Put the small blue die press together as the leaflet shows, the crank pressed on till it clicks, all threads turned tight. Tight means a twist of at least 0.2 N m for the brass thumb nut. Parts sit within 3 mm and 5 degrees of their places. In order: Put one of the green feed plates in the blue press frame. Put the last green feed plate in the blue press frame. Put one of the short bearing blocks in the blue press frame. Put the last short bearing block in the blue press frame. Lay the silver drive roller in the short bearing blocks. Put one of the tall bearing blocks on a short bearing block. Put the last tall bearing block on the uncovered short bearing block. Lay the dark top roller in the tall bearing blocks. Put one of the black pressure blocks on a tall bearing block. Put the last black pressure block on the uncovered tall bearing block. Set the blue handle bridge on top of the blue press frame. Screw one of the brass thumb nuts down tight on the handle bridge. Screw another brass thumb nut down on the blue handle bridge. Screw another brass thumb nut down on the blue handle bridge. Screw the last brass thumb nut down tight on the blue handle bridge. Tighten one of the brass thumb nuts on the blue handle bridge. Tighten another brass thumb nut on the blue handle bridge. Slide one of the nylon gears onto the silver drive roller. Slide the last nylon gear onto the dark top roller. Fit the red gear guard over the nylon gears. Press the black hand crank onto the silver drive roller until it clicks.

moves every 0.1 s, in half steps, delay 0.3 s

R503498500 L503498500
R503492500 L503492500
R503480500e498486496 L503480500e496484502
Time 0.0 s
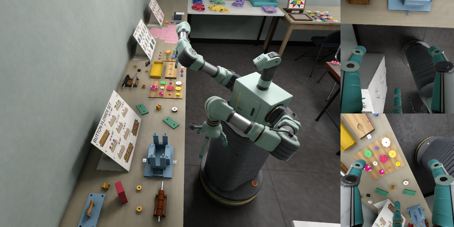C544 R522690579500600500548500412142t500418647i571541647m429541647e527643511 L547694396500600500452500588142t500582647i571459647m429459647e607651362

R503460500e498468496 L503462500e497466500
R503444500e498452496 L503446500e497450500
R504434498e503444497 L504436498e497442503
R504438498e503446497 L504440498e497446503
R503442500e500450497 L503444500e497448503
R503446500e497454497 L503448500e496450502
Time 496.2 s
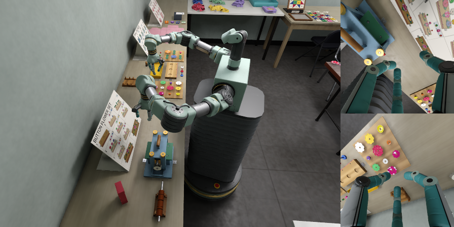C544 R473704571507600506408509461035t500474646i523513646m478513647e530655601 L469704450499600500402499520041t500562646i510495646m490494647e505644388

B512467439
B511468441
B509474452
B506484468
B503493485
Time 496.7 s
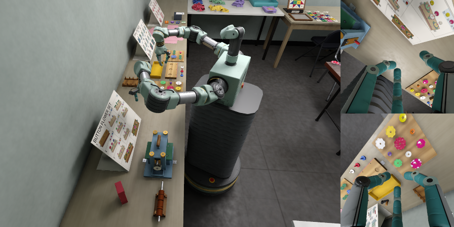C544 R490705612509600503402509480035t500474646i523513646m478513647e553655628 L463704493499600499408500539041t500562646i510495646m490494647e486644425

B504494486
B509487473
B515479455
B519473443
B520470438
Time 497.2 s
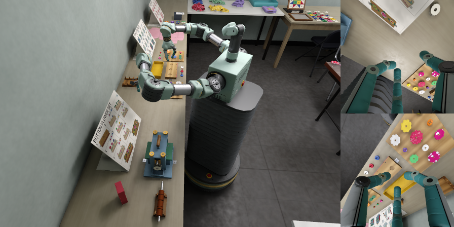C544 R500703623509599505401509489035t500474646i523513646m478513647e564655638 L462705508500600502412499547041t500562646i510495646m490494647e479644442

B518472443
B515478455
B509487472
hold
hold
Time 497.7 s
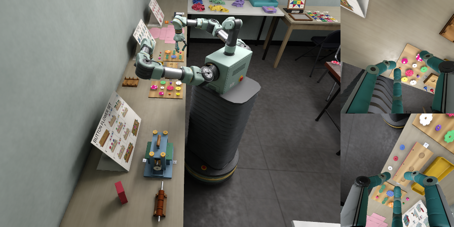C544 R526705662509600501401509509035t500474646i523513646m478513647e590655660 L466704557499600500423500564041t500562646i510495646m490494647e468644484

hold
hold
hold
hold
hold
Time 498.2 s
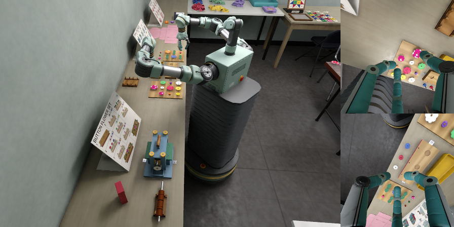C544 R527704661510600502401509511035t500474646i523513646m478513647e592655661 L465705558500600501424499565041t500562646i510495646m490494647e467644487

hold
hold
hold
hold
hold
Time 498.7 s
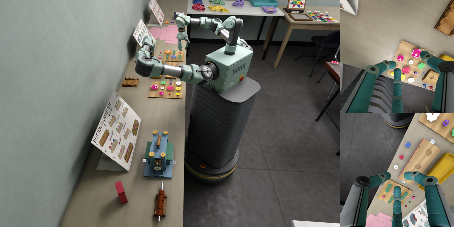C544 R528704662509600502401509511035t500474646i523513646m478513647e592655661 L466704559499600501424499565041t500562646i510495646m490494647e467644487

L497484495499500502500
L485476484497498503500
L459496465493496505500
L437530448489496509500
L422556435487494509500e494540476
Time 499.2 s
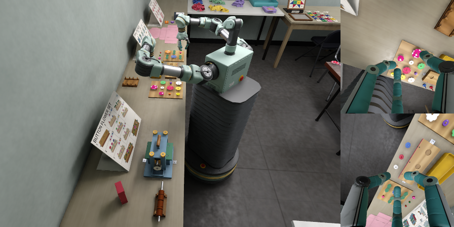C544 R528705663509600502401509511035t500474646i523513646m478513647e592655661 L464703558499600500424499565041t500562646i510495646m490494647e467643487

L416566432487496512500e493548478
L416566432485494511500e493552478
L416566432484494513500
L416566432484494513500
L416566432485494514500e495542490
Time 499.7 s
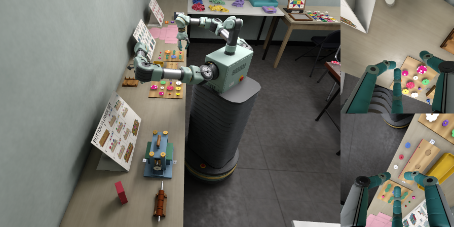C544 R528705662509600502401509511035t500474646i523513646m478513647e592655661 L447714544493599491422500562041t500562646i510495646m490494647e467651480

L416566432487496512500
L415566430485494511500
L414566431485494511500
L417566434484494513500
L425564440487496512500
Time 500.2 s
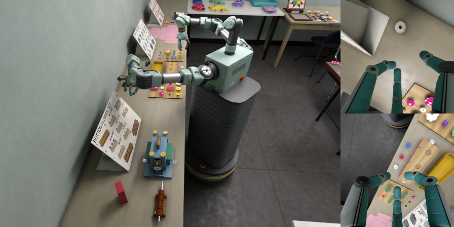C544 R528704662509600502401509511035t500474646i523513646m478513647e593655661 L427729529485597479419500559041t500562646i510495646m490494647e466660478

L438562449488496511500
L461554466
L483540483
L498522496
hold
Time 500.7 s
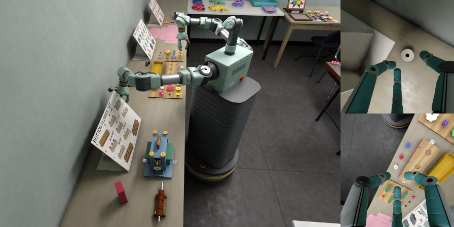C544 R528705663509600502401509511035t500474646i523513646m478513647e593655661 L412743516480593469417500555041t500562646i510495646m490494647e465665480

hold
hold
hold
hold
hold
hold
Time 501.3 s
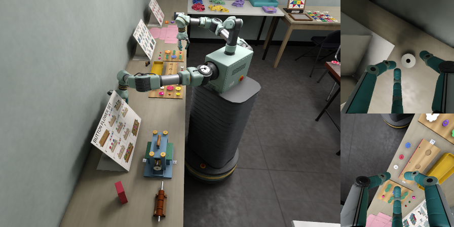C544 R528705663509600502401509511035t500474646i523513646m478513647e593655661 L410748515479593469417500555041t500562646i510495646m490494647e464668481

L501494498
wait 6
L507516504
L508536507
L508548507
L505548504
L504536501500502500500
